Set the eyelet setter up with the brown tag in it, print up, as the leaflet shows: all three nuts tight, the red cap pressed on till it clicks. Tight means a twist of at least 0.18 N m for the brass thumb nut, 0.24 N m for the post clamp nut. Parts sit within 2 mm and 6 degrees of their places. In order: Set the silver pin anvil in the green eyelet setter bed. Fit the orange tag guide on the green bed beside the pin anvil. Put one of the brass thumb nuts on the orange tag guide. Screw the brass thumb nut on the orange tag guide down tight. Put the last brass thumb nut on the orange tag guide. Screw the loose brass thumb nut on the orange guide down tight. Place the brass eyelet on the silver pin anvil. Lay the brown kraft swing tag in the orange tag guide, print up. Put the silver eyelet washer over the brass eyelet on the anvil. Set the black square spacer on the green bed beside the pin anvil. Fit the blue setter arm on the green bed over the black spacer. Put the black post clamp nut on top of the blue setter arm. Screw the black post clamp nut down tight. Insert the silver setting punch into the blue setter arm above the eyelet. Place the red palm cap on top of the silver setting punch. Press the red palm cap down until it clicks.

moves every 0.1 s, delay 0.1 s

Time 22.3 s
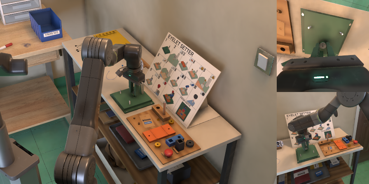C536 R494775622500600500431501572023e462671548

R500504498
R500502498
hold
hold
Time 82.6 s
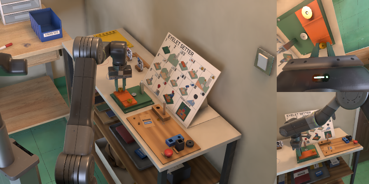C536 R477773627500600500400500492025e453671549

R500500498500556501500
R499500499500556500500
R499500499500555500500
R499500499500555501500
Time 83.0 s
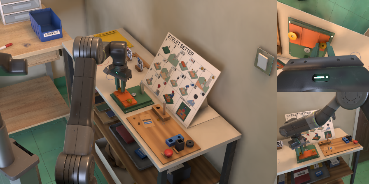C536 R477773627500600500428500569025e453671549

R499500499500555501500
R499500499500555501500
R499500499501555500500
R499500499500555500500
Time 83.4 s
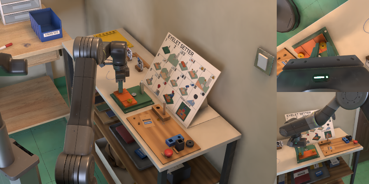C536 R477773627500600500502500600025e453671549

R499500499500555501500
R499500499501556501500
R499500499501554500500
R499500500500547500500
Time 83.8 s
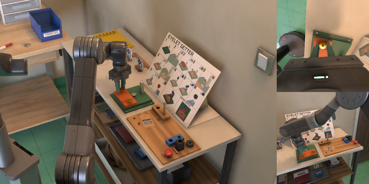C536 R477773627500600500576500565025e453671549

R499500500500538500500
R499499500500522500500
R499499500501508500500
hold
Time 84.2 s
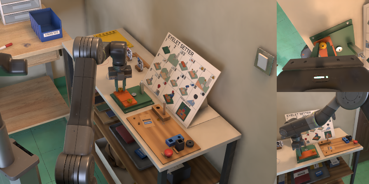C536 R477773627500600500599500516025e453671549

hold
R500500500500501501510
R500500500500501500509
R500501499501499500500
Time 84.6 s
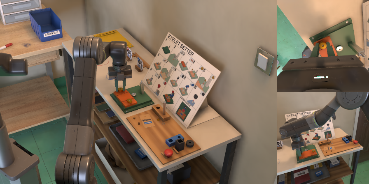C536 R477773627500600500599500513025e453671549

R500501498501494500500
R501499498500483500500
R500499499500470500500
R500499499500458500500
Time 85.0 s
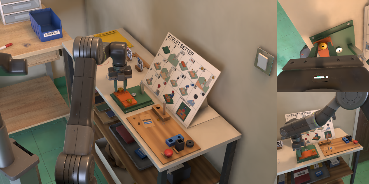C536 R477774627500600500597500525034e453671549

R500499499500449500500
R500499499501446500500
R500499499501445500500
R500498499500445500500
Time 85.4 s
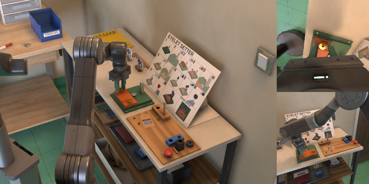C536 R477774627500600500556500583034e453671549

R500499499500445500500
R500499499500445500500
R501499498500445500500
R500499499500445500500
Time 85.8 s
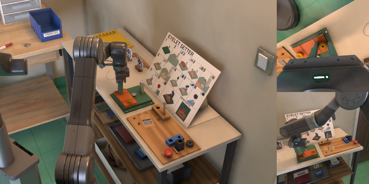C536 R477774627500600500476500597034e453671549

R500499499501445500500
R500499499501445500500
R500499498500446499500
R500499499500446499500
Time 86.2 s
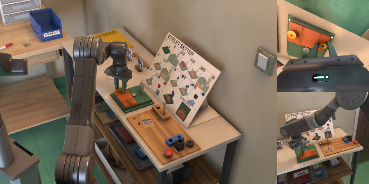C536 R477774627499600501412499547034e453671549

R500499499500445500500
R501499499500445500500
R500499498501445500500
R500499498501445500500
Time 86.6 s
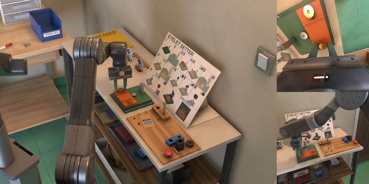C536 R477774627500600500406500466034e453671549

R500499499500445500500
R500499499500445499500
R500499499500445499500
R500499499500445500500
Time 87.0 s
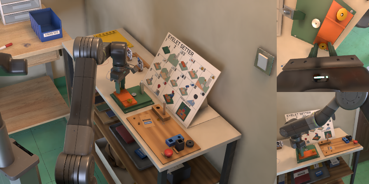C536 R477774627500600500462500408034e453671549

R500499499500445500500
R501499499501445500500
R500499498501447500479
R500499498500454500500
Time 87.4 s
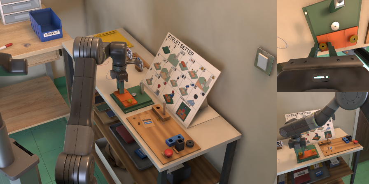C536 R477774627500600500543500410034e453671549

R500499499500464500500
R500499499500481500500
R500499499500498500500
R500499499500515500500
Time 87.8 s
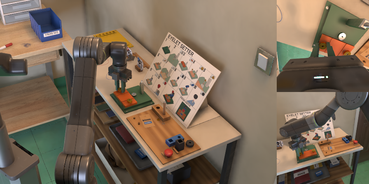C536 R477774627500600500583500444025e453671549

R500499499501529500500
R500499499500542500500
R500499499500551500500
R501499499500554500500
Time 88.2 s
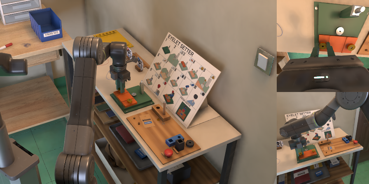C536 R477774627500600500554500416025e453671549

R501499499500555500500
R501499499500555500500
R500499499500555500500
R500499499500555500500
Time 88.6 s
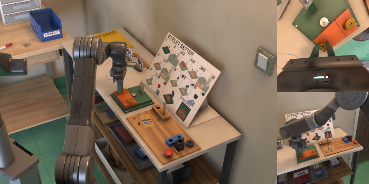C536 R477774627500600500474500403025e453671549

R500499498500555500500
R500499498500555500500
R500499498500555501500
R500499498500555501500
